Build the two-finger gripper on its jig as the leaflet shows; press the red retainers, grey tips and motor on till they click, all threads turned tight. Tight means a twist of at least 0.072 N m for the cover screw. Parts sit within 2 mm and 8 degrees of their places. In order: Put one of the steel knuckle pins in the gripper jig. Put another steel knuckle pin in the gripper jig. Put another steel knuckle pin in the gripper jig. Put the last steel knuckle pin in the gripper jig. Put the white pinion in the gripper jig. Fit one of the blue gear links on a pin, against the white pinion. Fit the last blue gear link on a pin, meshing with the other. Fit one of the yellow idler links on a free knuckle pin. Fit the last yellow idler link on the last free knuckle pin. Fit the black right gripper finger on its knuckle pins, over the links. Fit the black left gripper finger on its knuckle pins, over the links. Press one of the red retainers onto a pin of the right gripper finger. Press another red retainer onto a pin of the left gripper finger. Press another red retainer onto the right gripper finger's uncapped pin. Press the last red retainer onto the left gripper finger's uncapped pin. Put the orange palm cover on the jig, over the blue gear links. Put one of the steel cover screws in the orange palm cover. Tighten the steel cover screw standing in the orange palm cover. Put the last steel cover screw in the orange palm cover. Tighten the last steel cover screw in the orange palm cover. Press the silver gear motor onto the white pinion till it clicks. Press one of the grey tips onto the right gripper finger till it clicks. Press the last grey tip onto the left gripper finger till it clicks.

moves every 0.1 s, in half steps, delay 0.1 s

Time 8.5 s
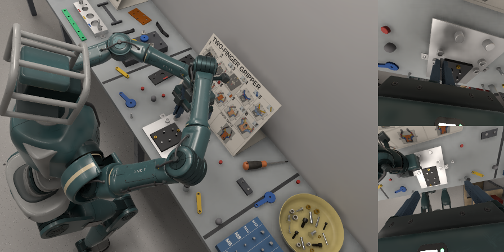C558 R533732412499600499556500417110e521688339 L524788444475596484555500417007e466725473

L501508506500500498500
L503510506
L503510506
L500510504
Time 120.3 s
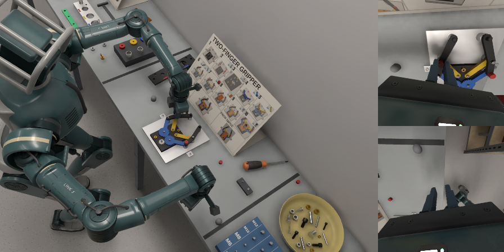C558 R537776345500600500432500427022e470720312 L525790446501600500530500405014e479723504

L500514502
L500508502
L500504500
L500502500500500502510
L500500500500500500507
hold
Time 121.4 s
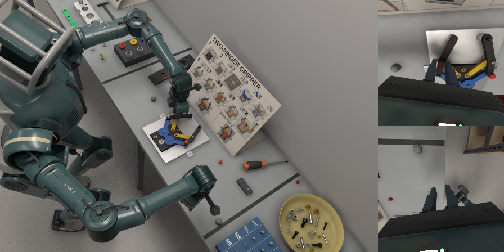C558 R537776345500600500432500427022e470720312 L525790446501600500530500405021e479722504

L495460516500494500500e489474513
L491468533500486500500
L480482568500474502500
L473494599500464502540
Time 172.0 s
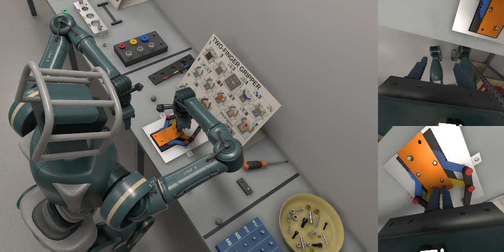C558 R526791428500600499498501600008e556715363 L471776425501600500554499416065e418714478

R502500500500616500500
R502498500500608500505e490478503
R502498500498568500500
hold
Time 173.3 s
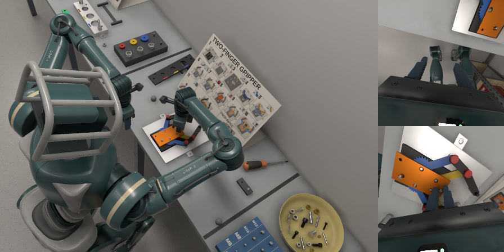C558 R526791428499600499503501600013e557715362 L471776425501600500554499416065e418714478

R500500500500384498500
R500500500500384500500e504508498
R500500500500384500500
R500500500500384500500
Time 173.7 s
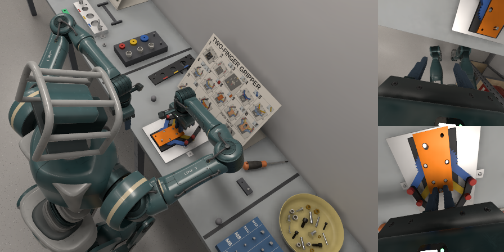C558 R526791428500600499424501565013e557718362 L471776425501600500554499416065e418714478

R500500500502384500500
R500500500502384500500
R498500500500384500500
R500500500500384500500e502504498
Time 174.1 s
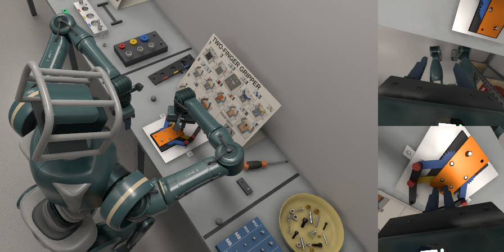C558 R526791428500600500401500483013e559721362 L471776425501600500554499416065e418714478

R500500500500384500500
R500500500500384500500
R500500500500384500500
R500500500500384500500
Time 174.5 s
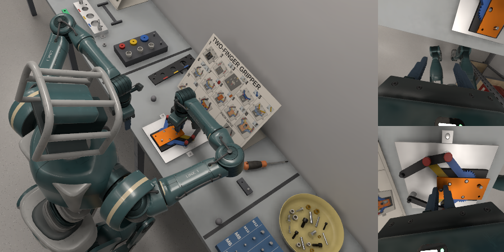C558 R526791428499600500451499413013e559723361 L471776425501600500554499416065e418714478

R500500500500384500500
R500500500500384500500e502504498
R500500500500382500500
R500500500500382500500
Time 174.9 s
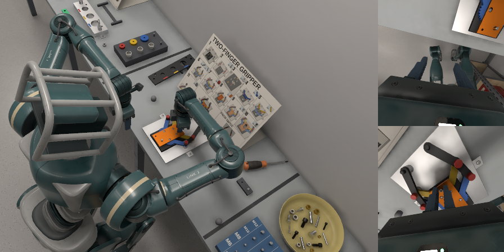C558 R526791428499600499537500407013e560725361 L471776425501600500554499416065e418714478

R500500500500392500495
R500500500500434500500
R500500500500476500500
R500500500500496500497
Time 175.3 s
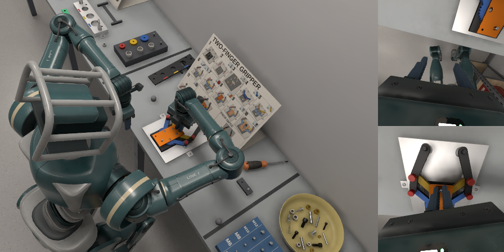C558 R526791428499600499579500438009e560727361 L471776425501600500554499416065e418714478

hold
hold
R500500500500510500500
R500500500500550500500
R500500500500592500500e498488500
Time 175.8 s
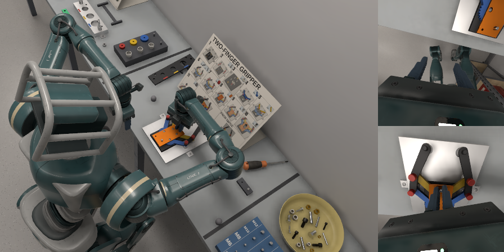C558 R526791428499600499573500432008e560727361 L471776425501600500554499416065e418714478

R500500500500612500500
R500500500500616500500
R500500500500618500500
R500500500500618500500e498488500
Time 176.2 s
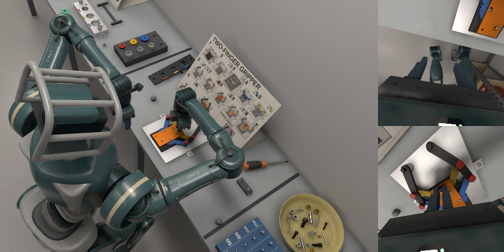C558 R526791428499600500498500400008e559725361 L471776425501600500554499416065e418714478

R500500502500616500500
R500500502500616500500
R500500502500616500500e496488502
R500500502500616500500
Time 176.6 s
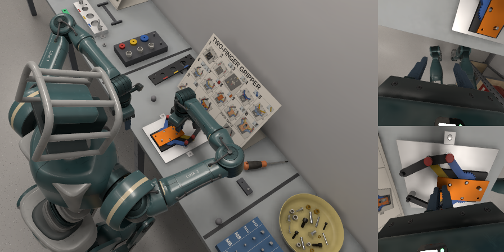C558 R526791428500600500415499448008e559722361 L471776425501600500554499416065e418714478

R500500502500616500500
R500500502500618500500
R502500502502618500500e496482500
R502500502502616500500
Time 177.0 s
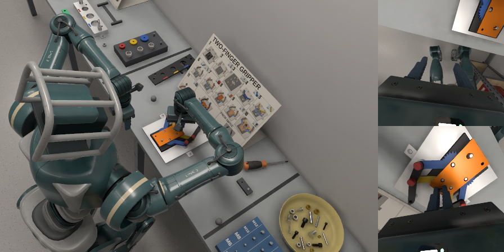C558 R526791428500600499403500523008e558719362 L471776425501600500554499416065e418714478

R502500502500616500500
R502500502500616500500
R502500502500616500500e492482505
R502500502500618500500
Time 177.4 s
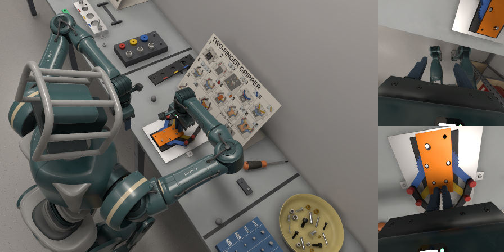C558 R526791428500600499456501590008e557716362 L471776425501600500554499416065e418714478

R502500502500618500500
R502500500498616500500
R502500500498616500500
R502500500500608500506
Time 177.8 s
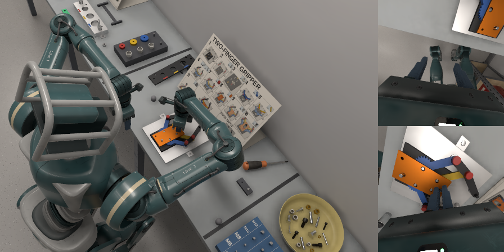C558 R526791428499600499542502591008e556713363 L471776425501600500554499416065e418714478

R502500500500568498500
hold
R500500500500504500500
hold
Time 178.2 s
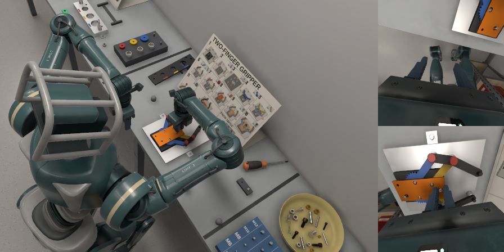C558 R526791428500600499575501566014e555712363 L471776425501600500554499416065e418714478

hold
hold
R500500500500450500500e500500500
R500500500500400500500
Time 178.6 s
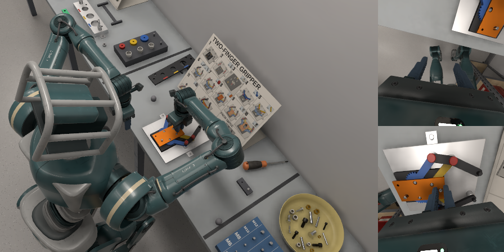C558 R526791428499600499564501577014e555712363 L471776425501600500554499416065e418714478

R500500500500384500500
R500500500500384500500
R500500500500384500500
R500500500500382500500
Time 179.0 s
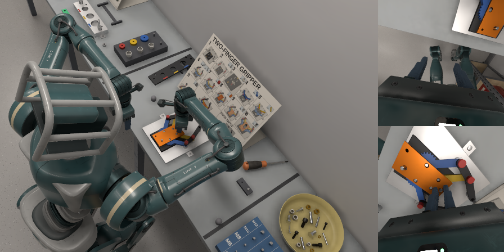C558 R526791428500600499481501598014e557716363 L471776425501600500554499416065e418714478

R500500500500382500500
R500500500502384500500e504508498
R500500500502384500500
R500500500500384500500
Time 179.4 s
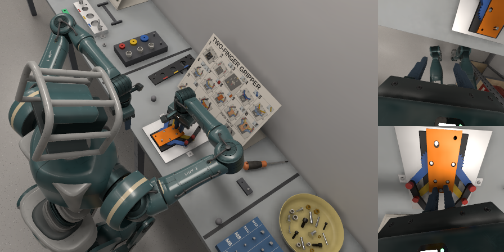C558 R526791428500600500412500547014e558719362 L471776425501600500554499416065e418714478

R500500500500384500500
R500500500502382500500
R500500500502382500500
R500500500500384500500e502506498
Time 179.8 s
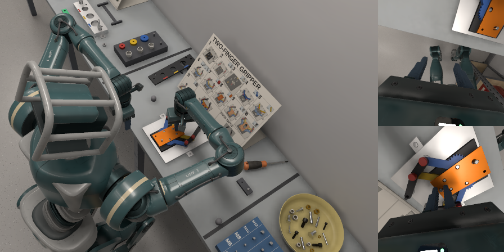C558 R526791428499600500408499461014e559722361 L471776425501600500554499416065e418714478

R500500500500384498500
R500500502500384500500
R500500500500384500500
R500500500500382500500
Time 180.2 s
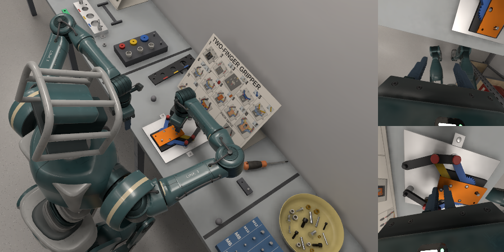C558 R526791428499600500472500404014e559724361 L471776425501600500554499416065e418714478

R500500500500382500500e500506502
R500500500500384500500
R500502500500384500500
R500502500500384500500
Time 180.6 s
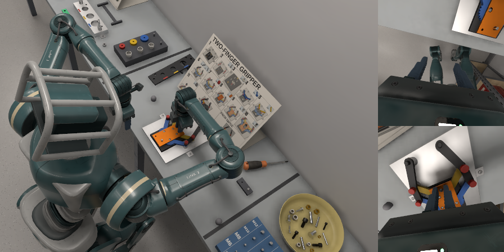C558 R526791428499600499557500418014e560726361 L471776425501600500554499416065e418714478

R500500500500384500500
R500500500500390500494e500500500
R500500500500432500500
R500500500500476500500
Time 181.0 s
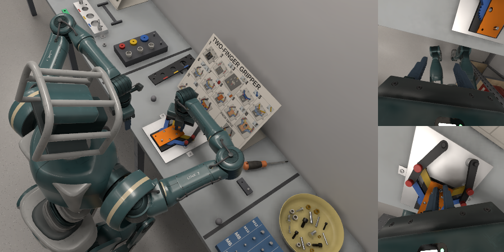C558 R526791428499600499597501477009e560727361 L471776425501600500554499416065e418714478

hold
R500500500500510500500
R500500500500550500497
R500500500500594500500
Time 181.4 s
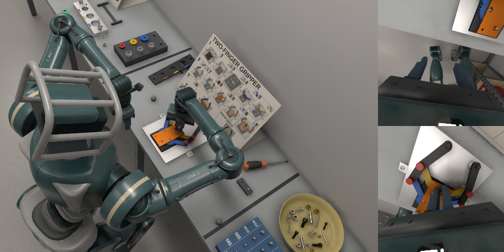C558 R526791428498600499593501464008e560727361 L471776425501600500554499416065e418714478

R500498500500612500500
R500498500500616500500
R500498500500616500500e498486500
R500498500500616500500
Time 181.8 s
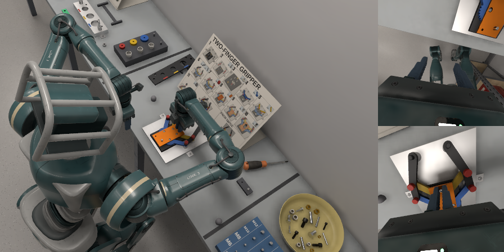C558 R526791428499600500532500405008e560725361 L471776425501600500554499416065e418714478

R500498500500618500500
R500498500500618500500
R500498502500616500500e496486502
R500498502500616500500
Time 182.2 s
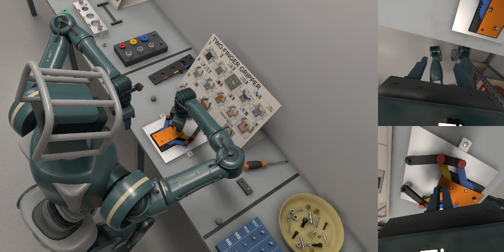C558 R526791428499600500447499415008e559723361 L471776425501600500554499416065e418714478

R500498502500616500500
R500498502500616500500
R500498502500618500500e496486502
R500498502500618500500
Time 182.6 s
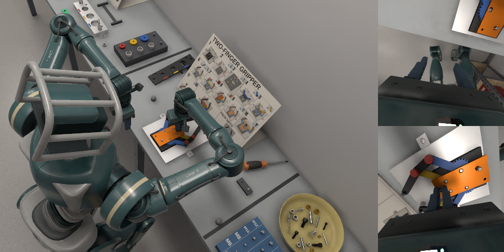C558 R526791428500600499401499488008e559721362 L471776425501600500554499416065e418714478

R502498502500616500500
R502498502500616500500e494482503
R502498502500616498500
R502498502500616498500
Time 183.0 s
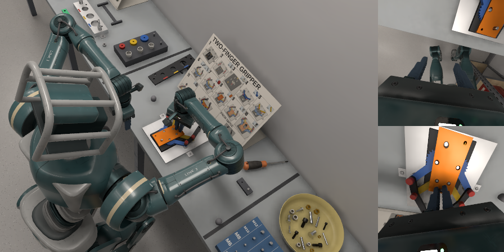C558 R526791428500600499428501569008e557718362 L471776425501600500554499416065e418714478

R502498502500618500500
R502498502500618500500
R502498502500616498500e492480503
R502498500500616498500
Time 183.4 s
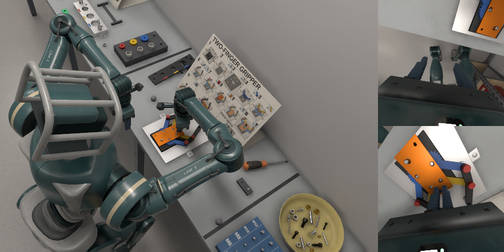C558 R526791428500600499508501600008e556715363 L471776425501600500554499416065e418714478

R502498500500618500500
R502498500500610500506
R502498500500568500500
hold
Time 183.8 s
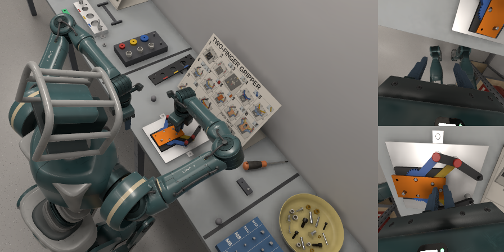C558 R526790428499600499573501569014e555712363 L471776425501600500554499416065e418714478

hold
R500500500498500500500
hold
R500502500500500500500
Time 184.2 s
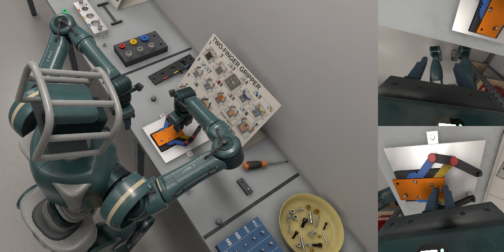C558 R526790428499600498574502567014e555712363 L471776425501600500554499416065e418714478

hold
hold
R500500500500450500500
R500500500500402500500
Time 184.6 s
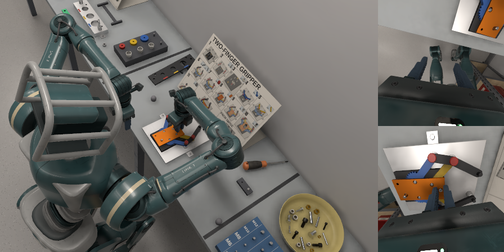C558 R526791428499600499563502578014e556713363 L471776425501600500554499416065e418714478

R500500500500386500500e506510497
R500500500502384500500
R500500500502384500500
R500500500500384500500
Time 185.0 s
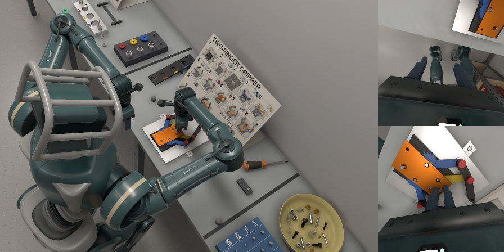C558 R526791428500600499480501598014e557716362 L471776425501600500554499416065e418714478

R500498500500384498500
R500500500500384498500
R500500500500384500500
R500500500500384500500e504508496
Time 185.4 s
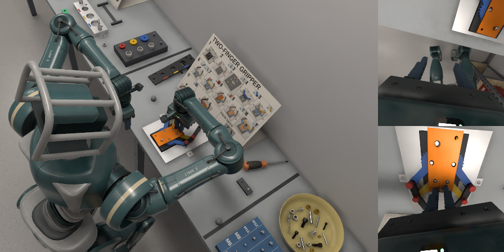C558 R526791428500600499412501547014e558720362 L471776425501600500554499416065e418714478

R500500500500384500500
R500500500500384500500
R500500500500384500500
R500500500500384500500
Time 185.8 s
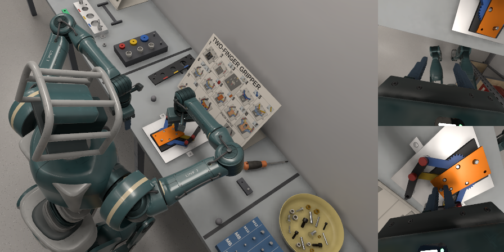C558 R526791428500600500408500461014e559722362 L471776425501600500554499416065e418714478

R500500500500384500500e502504498
R500500502500384500500
R500500500500384500500
R500502500500384500500
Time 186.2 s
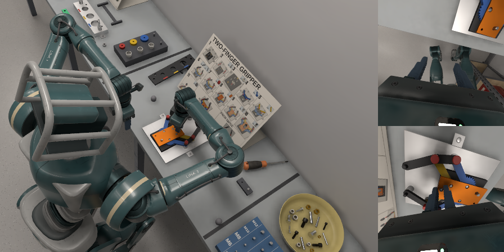C558 R526790428499600500472500404014e559724361 L471776425501600500554499416065e418714478

R500502500500382500500
R500500500500382500500
R500500500500384500500e502504498
R500500500500392500494
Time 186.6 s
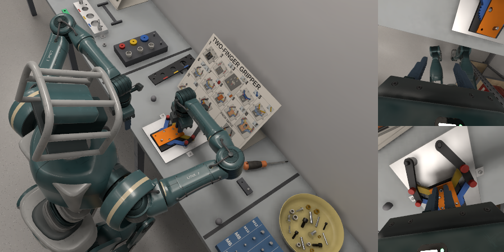C558 R526791428499600500557500418014e560726361 L471776425501600500554499416065e418714478

R500498500500434500500
R500500500500478500500
R500500500500496500500
R500500500500508500500
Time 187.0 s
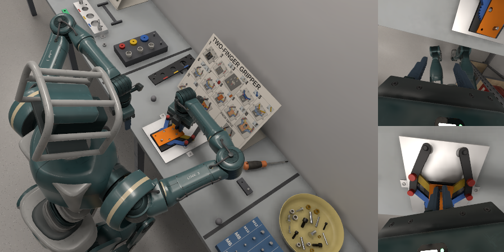C558 R526791428499600499579501438009e560727361 L471776425501600500554499416065e418714478

R500500500500550500497
R500500500500594500500
R500500500500612500500e498488500
R500500500500616500500
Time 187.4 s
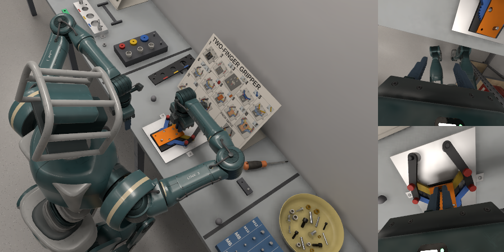C558 R526791428499600500531500405008e560726361 L471776425501600500554499416065e418714478

R500500500500616500500
R500500500500616500500e498488500
R500500502500616502500
R500500502500618502500
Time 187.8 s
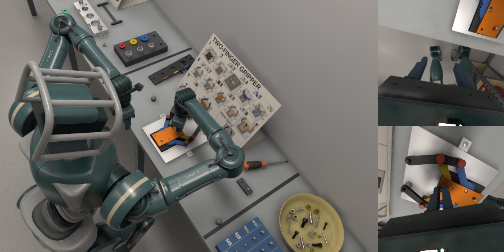C558 R526791428499600500446499416008e559723361 L471776425501600500554499416065e418714478

R500500502500618500500
R500500502500616500500e496484502
R500498502500616500500
R500498502500616500500
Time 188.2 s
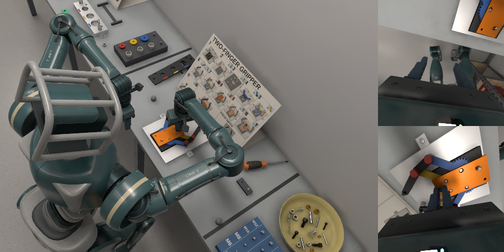C558 R526791428500600499401500489008e559721362 L471776425501600500554499416065e418714478

R502498502500616500500
R502498502500618500500e494484503
R502498502500618500500
R502498502500616498500
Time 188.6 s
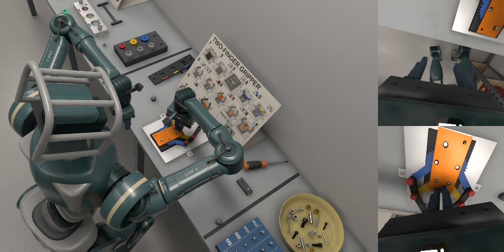C558 R526791428499600499429500570008e558718362 L471776425501600500554499416065e418714478

R502498502500616498500
R502498502500616500500
R502498502500616500500e494480501
R502498500500618498500
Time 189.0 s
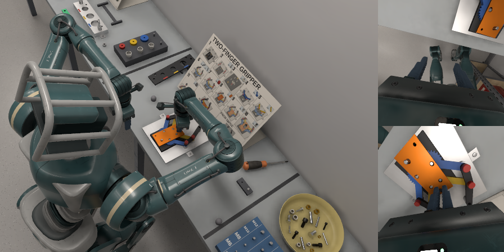C558 R526791428499600499509501600008e557715363 L471776425501600500554499416065e418714478

R502498500500618498500
R502498500500608500506
R502498500500566500500
R500500500500524500500
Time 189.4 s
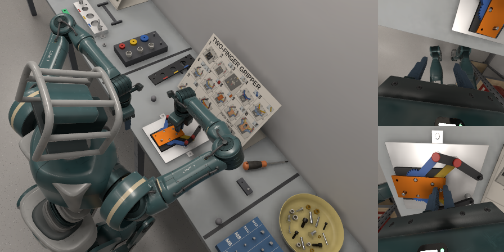C558 R526791428499600499573501568014e555712363 L471776425501600500554499416065e418714478

hold
hold
hold
R500500500500450500500
R500500500500400500500
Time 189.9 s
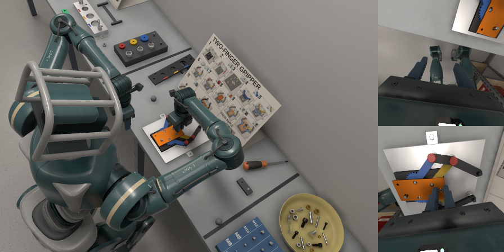C558 R526791428499600499571501570014e556713363 L471776425501600500554499416065e418714478

R500500500500384500500e504512500
R500500500500384500500
R500500500500384500500
R502500500500384500500
